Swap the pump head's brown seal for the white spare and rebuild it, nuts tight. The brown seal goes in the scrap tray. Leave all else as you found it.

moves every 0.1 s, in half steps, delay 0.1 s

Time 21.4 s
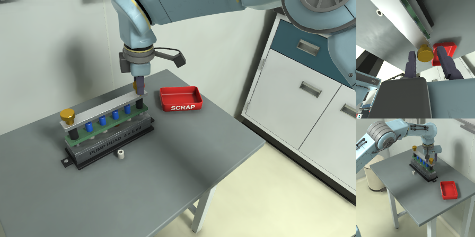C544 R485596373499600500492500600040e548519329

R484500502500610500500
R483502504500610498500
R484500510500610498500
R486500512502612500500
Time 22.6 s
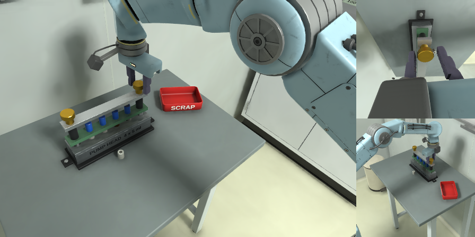C544 R482596381500600500565500424040e534527322

R514500509500610500500
R517500504502610500500e497490488
R518498500502610500500
R515500494500612500500
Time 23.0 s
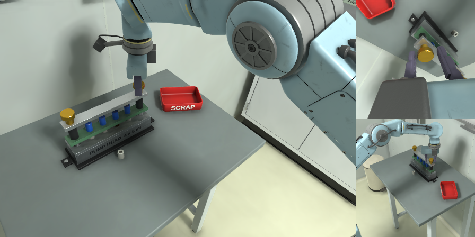C544 R485596382500600500487500401040e533526319

R512500491500604500482
R508500492500584500500
R504498493500558500500
R501500496500528500500
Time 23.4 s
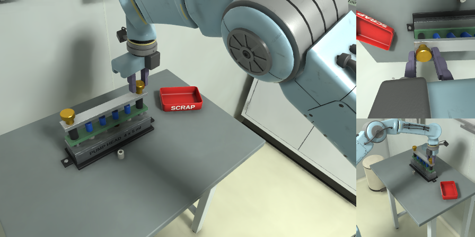C544 R487596381500600500433500425029e531525315

hold
hold
R496500501500470500500
R495502503500440500490
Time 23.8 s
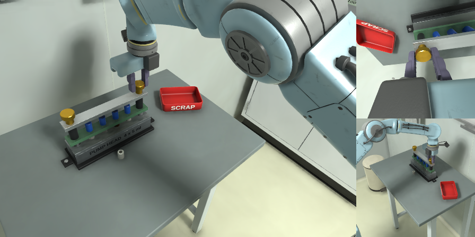C544 R487596381500600500430500429029e530525314

R491502504500416500500
R488502503500398500500
R488502501500390500500
R487502499500390500500
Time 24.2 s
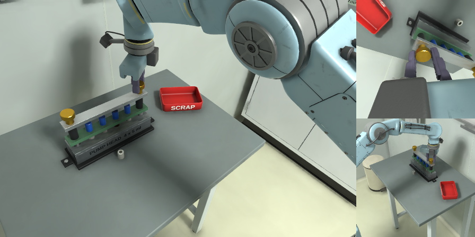C544 R485596382500600500500500400028e533525319

R488502495500388500500
R488502493498390500500
R491502490498390500500
R493502489498388500500
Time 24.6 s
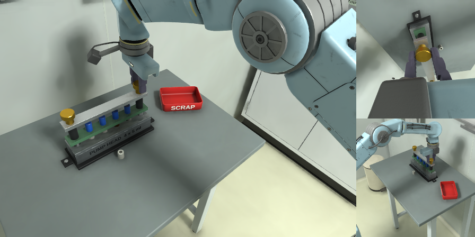C544 R482596380499600500574501433028e536525322

R495502487500388498500
R497502486500390498500
R501502487498390499500
R503502487498390499500
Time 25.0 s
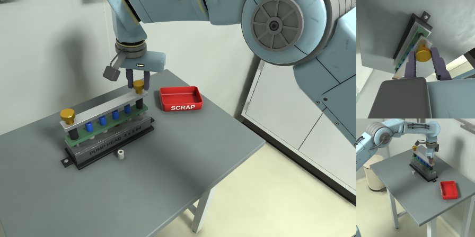C544 R481596378499600500599501511028e538524323

R505502488500388500500
R508502490500388500500
R510502491500390500500
R511502493500390500500
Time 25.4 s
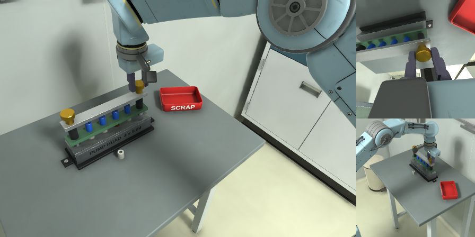C544 R483596375500600500558500581028e543521326

R512502497500392500500e528494522
R512502499498392500500
R513502501498392500500
R511502503500396500500
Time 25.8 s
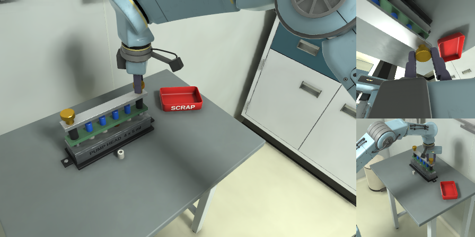C544 R485596374500600500490500600028e547520329

R510502506498398500500
R510502506498398500500
R508502508498400500500
R504502509498400500500
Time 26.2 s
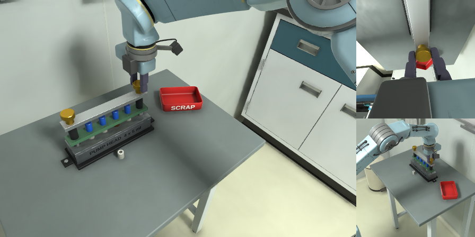C544 R488596376499600500418499557028e553520333

R502502510500406498500
R502502508500420498500
R499502506498442500511
R500504502498472500500
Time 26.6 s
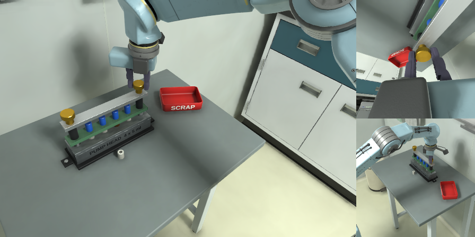C544 R488596378499600500400499501028e555523336

hold
hold
R498500500
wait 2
R503500495500528500500
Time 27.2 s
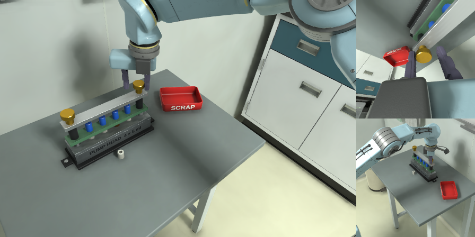C544 R488596378499600500400499497039e555523336

R506500492502558500500
R503498489502582500500
R497498486500594500500e491490488
R490500486500598500500
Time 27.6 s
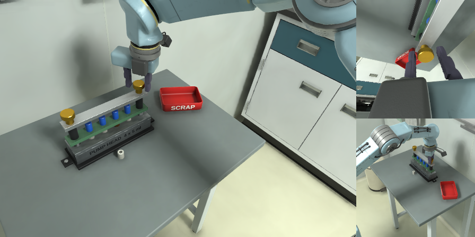C544 R489596376499600500410499543039e554520334

R489500488500602500500
R487500489500602500500
R486500493500602500500
R483500496500606500500
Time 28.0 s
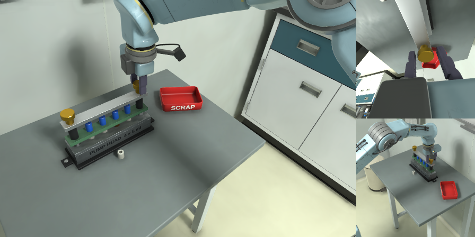C544 R486596374499600500464500593039e549519330

R481500498500610498500
R483500504500612498500
R485500508502612500500
R486500510502612500500
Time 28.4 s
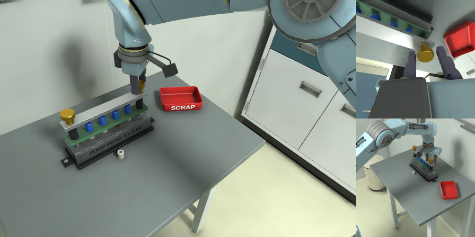C544 R483596374500600500545500589039e543521326

R486500512500610500500
R491502514500610500500
R496500515500610500500e485516497
R498500517500610500500
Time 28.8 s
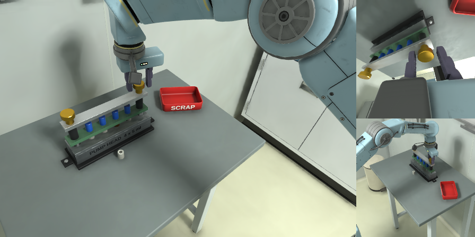C544 R480596377500600500596500526039e538524324

R500500518500612500500
R504500516500610500500
R508500515500610500500
R512500516500610500500
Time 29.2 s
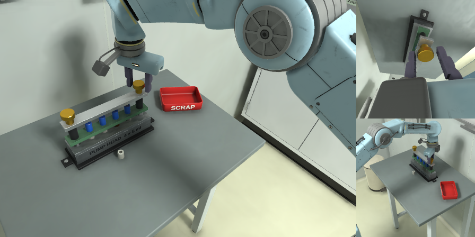C544 R481596380499600500584500446039e535527322

R513500511500610500500
R516500508500612500500
R517500504500612500500
R516500500502612500500
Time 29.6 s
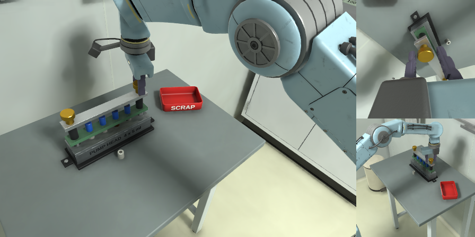C544 R484596382499600500527500404039e534527321

R515498494502610500500
R512498491500600500482
R508500492500584500500
R504502493500556500500
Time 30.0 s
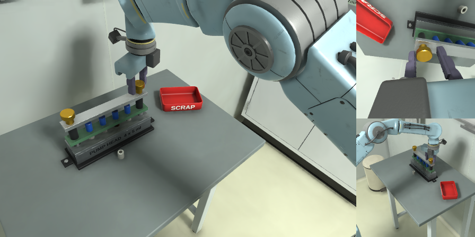C544 R487596381500600500442500419034e530525315

R501500496500524500500
hold
hold
R498500500500472500490
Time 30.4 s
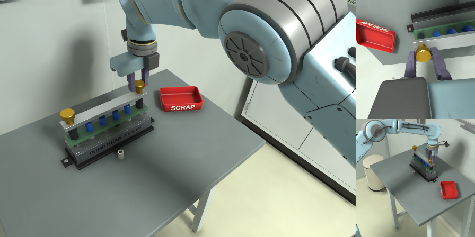C544 R487596381500600500428500431029e530525314

R495500503500440500500
R491500504500414500500
R488500503500396500500
R488502501500390500500e518502524
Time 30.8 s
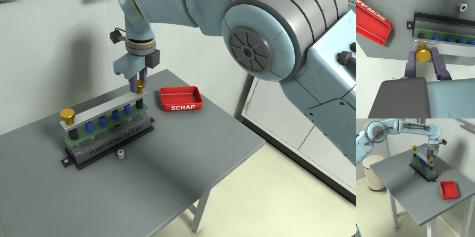C544 R486596381500600500470500405028e532525317

R487502499500390500500
R488502495500390500500
R490502492500390500500
R491502490498388499500
